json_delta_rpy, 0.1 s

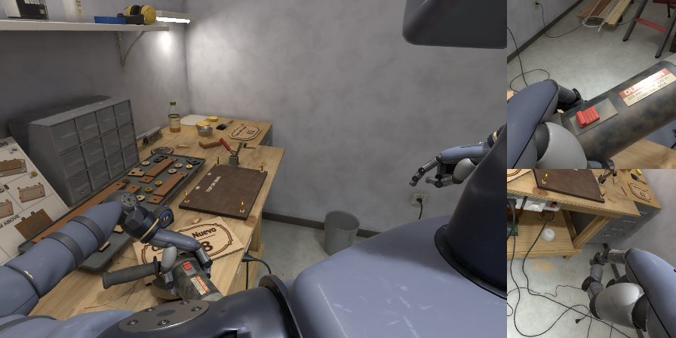R 360 -358 273, 0 0 -100, 95 30 0, 0, tips 33 78 94, 29 110 121, 5 40 64, -10 38 59, -22 37 54. L 413 204 82, -52 -10 -85, -19 98 0, 47, tips 17 -14 124, 19 -78 125, 3 -74 125, -13 -72 122, -27 -90 109. Base. Camera -39 209 586, 86 -26 -45, -27 -96 4

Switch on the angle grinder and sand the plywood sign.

{"left": {"position": {"x": 3.1, "y": -12.4, "z": -0.2}, "grip": 0.34}}
